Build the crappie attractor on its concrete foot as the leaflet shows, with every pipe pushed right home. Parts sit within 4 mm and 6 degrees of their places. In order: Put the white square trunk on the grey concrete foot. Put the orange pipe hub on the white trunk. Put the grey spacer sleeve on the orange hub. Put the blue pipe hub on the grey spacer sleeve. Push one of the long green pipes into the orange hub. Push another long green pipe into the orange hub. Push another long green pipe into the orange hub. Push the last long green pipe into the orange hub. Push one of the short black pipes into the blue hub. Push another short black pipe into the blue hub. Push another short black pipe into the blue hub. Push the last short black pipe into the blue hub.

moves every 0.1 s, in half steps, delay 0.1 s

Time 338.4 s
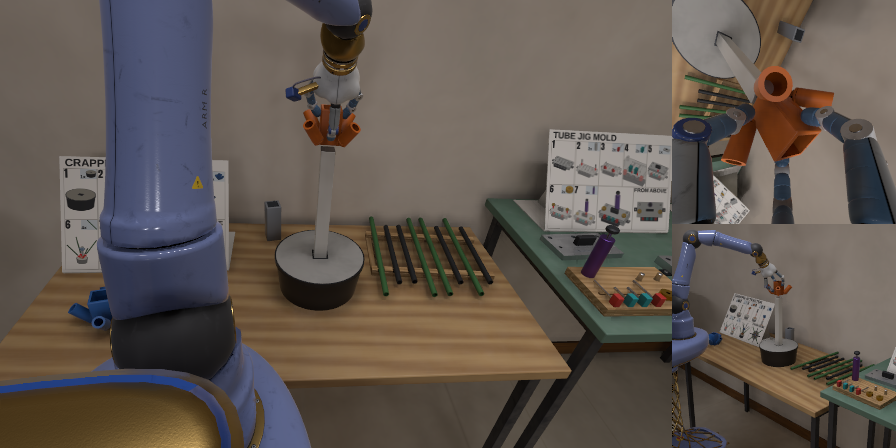C532 R500559447496581559494441581053t500457647i527513647m472513647e464493340

R498512497
R500516500500498500500
R500518500
R500518500
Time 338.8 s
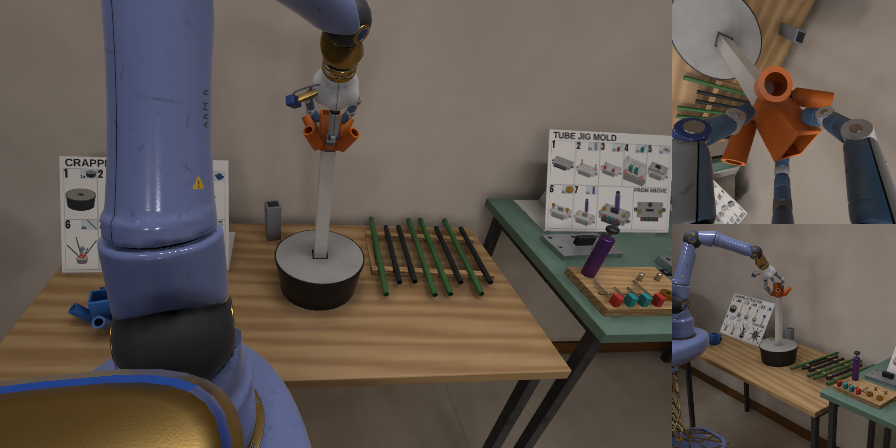C532 R499563447495581559492441580053t500457647i527513647m472513647e464493340

R500524500
R500534500
R500554500
R500570497
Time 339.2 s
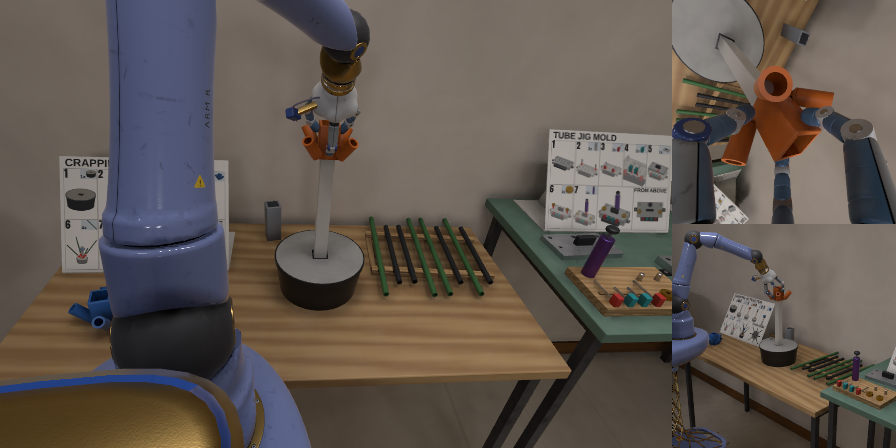C532 R500568447495581559492441580053t500457647i527513647m472513647e464494342

R502586499
R500598500
R499604498e507522548
R500604497e509526551
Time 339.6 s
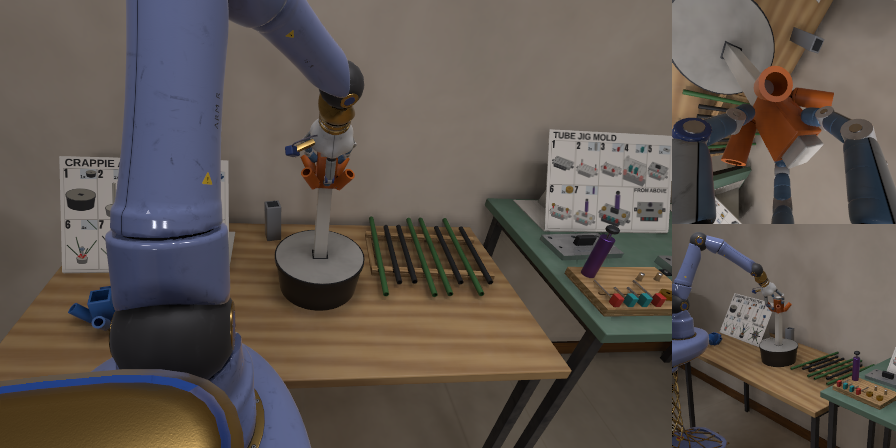C532 R500590447495581559493441580053t500457647i527513647m472513647e466497351

R500604497
R502604499
R499600498
R499596498500498500500
